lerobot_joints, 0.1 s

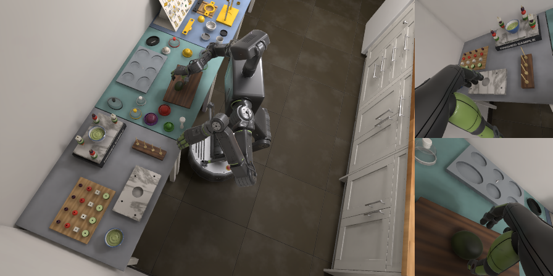R joints 24 39 -45 137 10 -111 75, 374 -189 80, 0 1 -100, 91 -40 -1, 67, tips 15 5 124, 24 87 126, 7 88 126, -10 40 66, -21 39 59. L joints 107 93 -55 133 -83 105 -131, 292 369 386, 0 -1 -100, -98 -19 0, 96, tips 15 12 123, 21 -106 124, 4 -106 125, -13 -107 122, -28 -104 102. Torso joints 430. Base. Camera 354 901 1593, -10 -41 -91, -99 -2 12
{"right_j1.pos": 23.7, "right_j2.pos": 38.7, "right_j3.pos": -44.7, "right_j4.pos": 136.6, "right_j5.pos": 10.4, "right_j6.pos": -111.2, "right_j7.pos": 75.2, "right_grip.pos": 70, "right_thumb_x.pos": 15.0, "right_thumb_y.pos": 5.4, "right_thumb_z.pos": 124.1, "right_index_x.pos": 23.9, "right_index_y.pos": 87.0, "right_index_z.pos": 125.6, "right_middle_x.pos": 6.5, "right_middle_y.pos": 87.7, "right_middle_z.pos": 125.7, "right_ring_x.pos": -9.8, "right_ring_y.pos": 40.2, "right_ring_z.pos": 65.9, "right_little_x.pos": -21.3, "right_little_y.pos": 38.9, "right_little_z.pos": 59.3, "left_j1.pos": 106.7, "left_j2.pos": 93.1, "left_j3.pos": -54.7, "left_j4.pos": 132.6, "left_j5.pos": -83.5, "left_j6.pos": 104.8, "left_j7.pos": -130.8, "left_grip.pos": 100, "left_thumb_x.pos": 15.0, "left_thumb_y.pos": 12.0, "left_thumb_z.pos": 123.1, "left_index_x.pos": 21.1, "left_index_y.pos": -105.7, "left_index_z.pos": 124.2, "left_middle_x.pos": 4.0, "left_middle_y.pos": -106.2, "left_middle_z.pos": 125.3, "left_ring_x.pos": -12.6, "left_ring_y.pos": -106.9, "left_ring_z.pos": 121.5, "left_little_x.pos": -28.2, "left_little_y.pos": -104.4, "left_little_z.pos": 102.2, "t1.pos": 429.9, "forward.pos": 0.0, "left.pos": 0.0, "turn_left.pos": 0.0}

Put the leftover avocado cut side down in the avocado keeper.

{"right_j1.pos": 22.8, "right_j2.pos": 37.9, "right_j3.pos": -45.9, "right_j4.pos": 134.7, "right_j5.pos": 8.2, "right_j6.pos": -110.6, "right_j7.pos": 76.2, "right_grip.pos": 64, "right_thumb_x.pos": 15.0, "right_thumb_y.pos": 11.5, "right_thumb_z.pos": 124.1, "right_index_x.pos": 23.9, "right_index_y.pos": 85.0, "right_index_z.pos": 125.6, "right_middle_x.pos": 6.5, "right_middle_y.pos": 84.7, "right_middle_z.pos": 124.7, "right_ring_x.pos": -9.9, "right_ring_y.pos": 40.3, "right_ring_z.pos": 65.3, "right_little_x.pos": -21.0, "right_little_y.pos": 39.0, "right_little_z.pos": 58.6, "left_j1.pos": 106.7, "left_j2.pos": 93.1, "left_j3.pos": -54.8, "left_j4.pos": 132.6, "left_j5.pos": -83.5, "left_j6.pos": 104.8, "left_j7.pos": -130.9, "left_grip.pos": 100, "left_thumb_x.pos": 15.0, "left_thumb_y.pos": 12.0, "left_thumb_z.pos": 123.1, "left_index_x.pos": 21.1, "left_index_y.pos": -105.6, "left_index_z.pos": 124.2, "left_middle_x.pos": 3.9, "left_middle_y.pos": -106.2, "left_middle_z.pos": 125.3, "left_ring_x.pos": -12.6, "left_ring_y.pos": -106.9, "left_ring_z.pos": 121.5, "left_little_x.pos": -28.2, "left_little_y.pos": -104.4, "left_little_z.pos": 102.2, "t1.pos": 429.9, "forward.pos": 0.0, "left.pos": 0.1, "turn_left.pos": 0.0}
